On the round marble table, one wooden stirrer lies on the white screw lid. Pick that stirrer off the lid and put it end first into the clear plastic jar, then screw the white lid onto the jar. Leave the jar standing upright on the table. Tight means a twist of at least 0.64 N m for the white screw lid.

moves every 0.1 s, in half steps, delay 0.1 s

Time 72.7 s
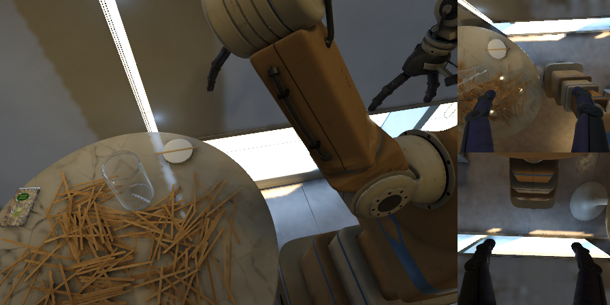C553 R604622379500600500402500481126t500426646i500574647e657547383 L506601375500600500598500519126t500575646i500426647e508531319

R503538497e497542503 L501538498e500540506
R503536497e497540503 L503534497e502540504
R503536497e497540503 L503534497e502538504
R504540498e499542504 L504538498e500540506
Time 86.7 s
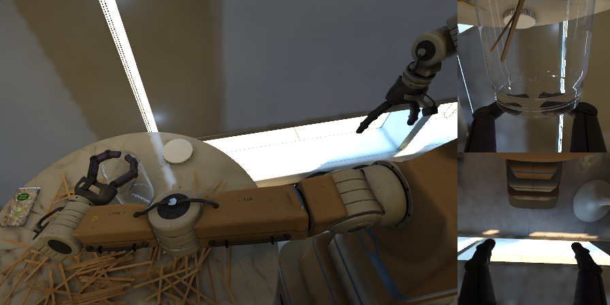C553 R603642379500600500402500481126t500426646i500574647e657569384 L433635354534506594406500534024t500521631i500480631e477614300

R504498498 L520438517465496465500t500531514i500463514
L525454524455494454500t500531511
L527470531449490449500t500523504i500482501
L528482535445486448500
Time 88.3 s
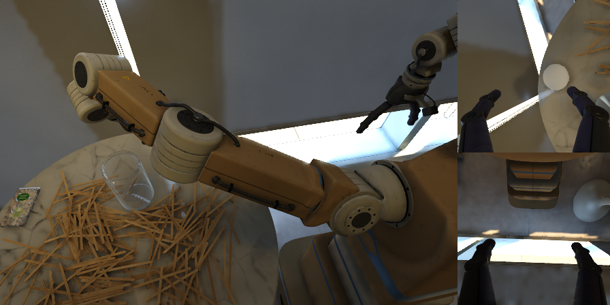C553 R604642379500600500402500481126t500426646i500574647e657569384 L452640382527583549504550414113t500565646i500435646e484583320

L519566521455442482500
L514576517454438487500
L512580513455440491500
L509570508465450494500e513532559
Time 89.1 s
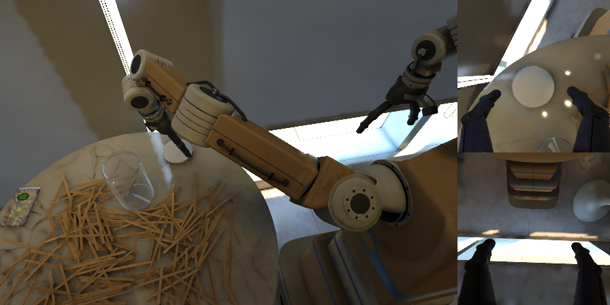C553 R604642379500600500402500481126t500426646i500574647e657569384 L455667387518597516567500426113t500565646i500435646e487591339

L504496498
hold
hold
L503496497
L501496496
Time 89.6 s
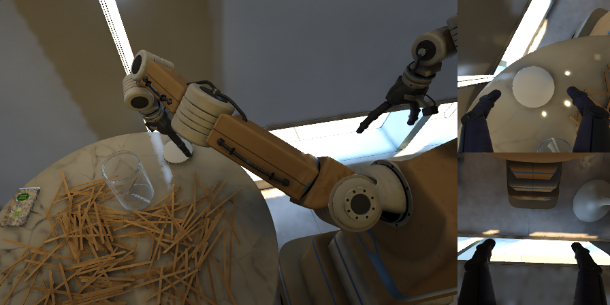C553 R604642379500600500402500481126t500426646i500574647e657569384 L455667387518597517567500426113t500565646i500435646e487591339

hold
hold
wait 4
L504522498t500497500i500504501
L504544501t500493501i500510502
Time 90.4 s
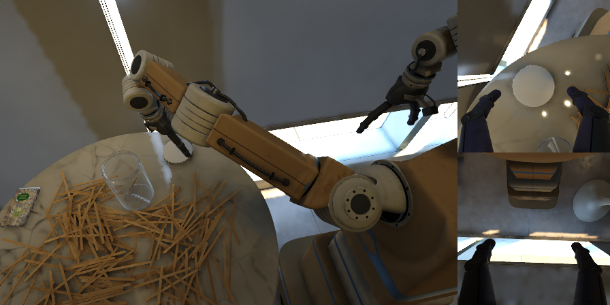C553 R604642379500600500402500481126t500426646i500574647e657569384 L455667387518597517567500426113t500565646i500435646e487591339

L503546500t500497500i500504501
L504536498t500495501i500507501
L504528498t500502499i500496499
L503520497
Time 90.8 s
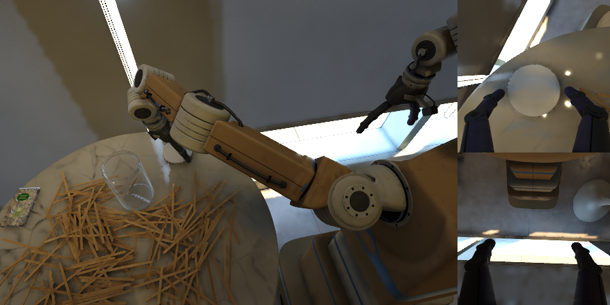C553 R604642379500600500402500481126t500426646i500574647e657569384 L455678387518597516567500426100t500559647i500443648e485597338

L503508497
Lt500501500
hold
hold
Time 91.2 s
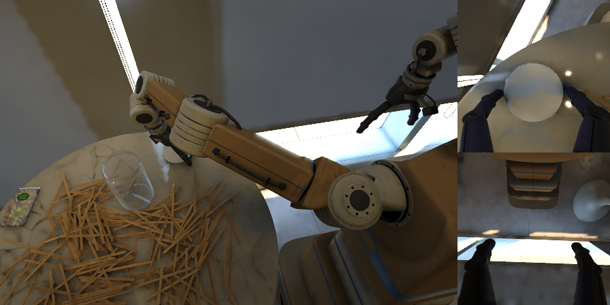C553 R604642379500600500402500481126t500426646i500574647e657569384 L455680387518597517567500426108t500562646i500438647e485598338

Lt500494500i500504500
hold
Li500504500
Li500505500
hold
Lt500498500i500505500
Lt500497500i500505500
Li500505500
Lt500499501
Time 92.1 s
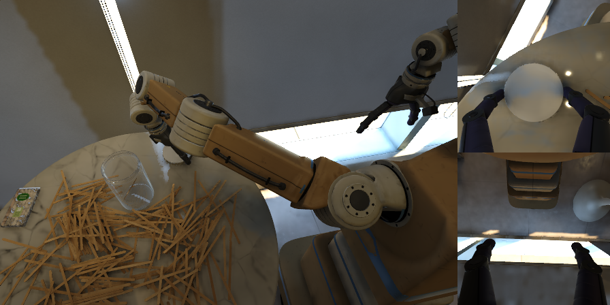C553 R604642379500600500402500481126t500426646i500574647e657569384 L455680387518597517567500426094t500556646i500446646e485598338

Lt500495501i500510501
Lt500494501i500511501
Lt500492500i500512500
Lt500491500
Lt500492500
hold
L504492498
L503472497
L504448495
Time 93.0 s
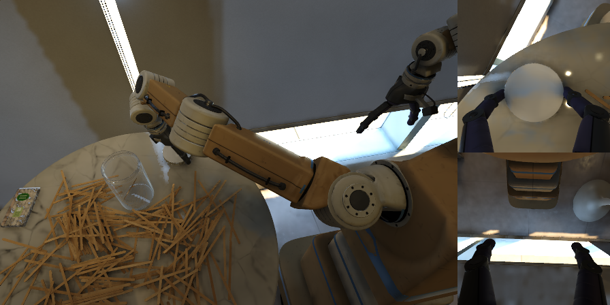C553 R604642379500600500402500481126t500426646i500574647e657569384 L455679387518597517567500426092t500555646i500447646e485597338

L502424494499502502500
L499408492
L498402487500504500500
L494404482
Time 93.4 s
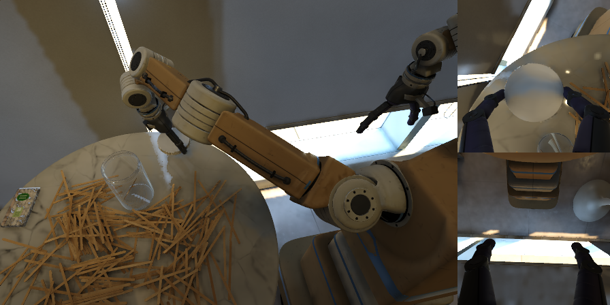C553 R604642379500600500402500481126t500426646i500574647e657569384 L454662386517597516566501425092t500555646i500447646e488590340

L491404474500504500500
L487410466
L478418452498504499500
L470430443498506499500
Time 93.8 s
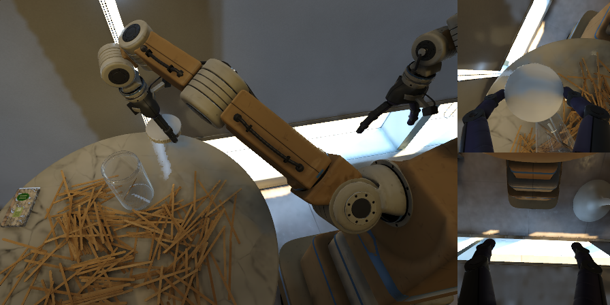C553 R604642379500600500402500481126t500426646i500574647e657569384 L450643381518597516564501423092t500555646i500447646e493581342

L462446431497506500500
L460466424499504502500
L465482430500504500500
L473492445
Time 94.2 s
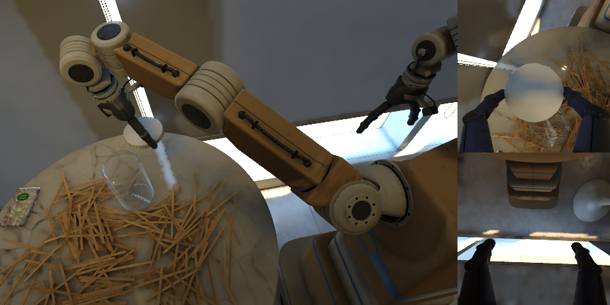C553 R604642379500600500402500481126t500426646i500574647e657569384 L441633366519597515561501421092t500555646i500447646e492579338

L486496470
L499496489
hold
hold
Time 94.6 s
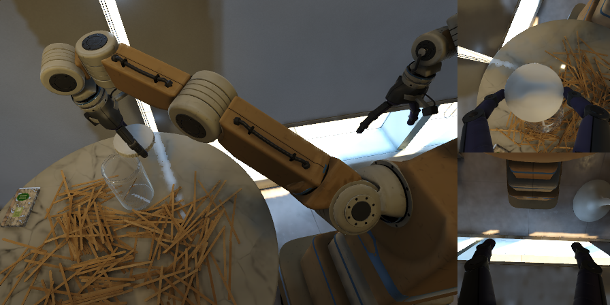C553 R604642379500600500402500481126t500426646i500574647e657569384 L438632361519597515561500421092t500555646i500447646e489581334

hold
hold
L504498498
L506500500
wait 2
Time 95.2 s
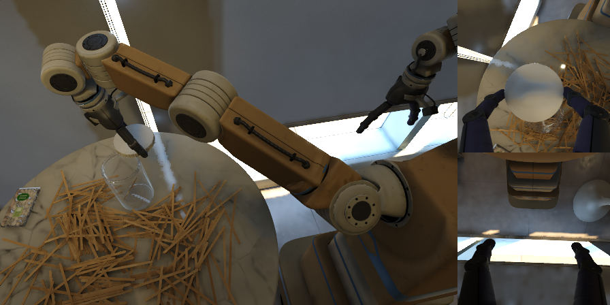C553 R604642379500600500402500481126t500426646i500574647e657569384 L438633361519597515561500421092t500555646i500447646e489581334

hold
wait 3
L494496482
L483498467
L475504455
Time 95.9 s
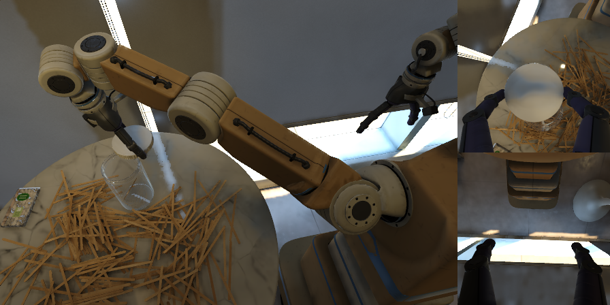C553 R604642379500600500402500481126t500426646i500574647e657569384 L437633359519597515561500421092t500555646i500447646e489582334

L472508450e478528471
L475518455e479528472
L480526465e484528479
L491526479e489520491
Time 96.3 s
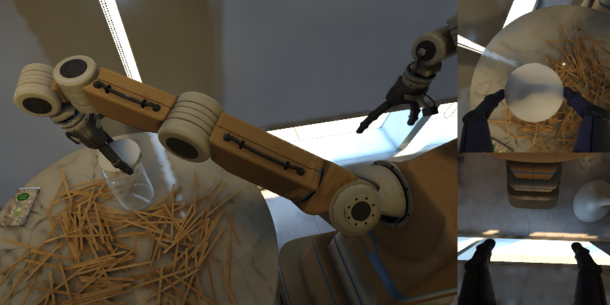C553 R604642379500600500402500481126t500426646i500574647e657569384 L430636350519597515561500421092t500555646i500447646e484587328

L502522491
L505516497
L504508498
L505504497
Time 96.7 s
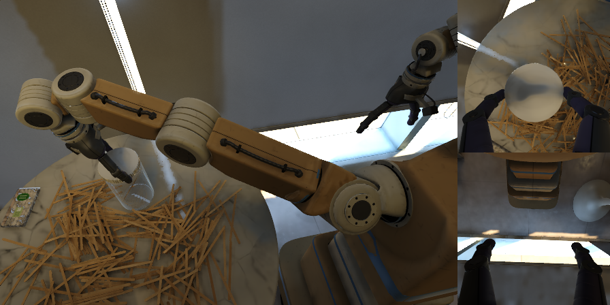C553 R604642379500600500402500481126t500426646i500574647e657569385 L429641348519597515561500421092t500555646i500447646e483589327

hold
hold
hold
hold
hold
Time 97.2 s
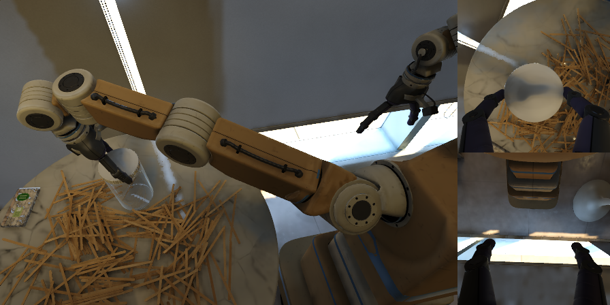C553 R604642379500600500402500481126t500426646i500574647e657569384 L429642348519597515561500421092t500555646i500446646e483589327

hold
hold
hold
hold
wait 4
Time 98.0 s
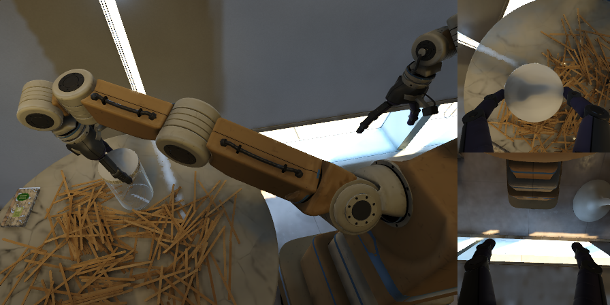C553 R604642379500600500402500481126t500426646i500574647e657569384 L429642348519597515561500421092t500555646i500446646e483589327

hold
hold
hold
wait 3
Lt500494500i500511501
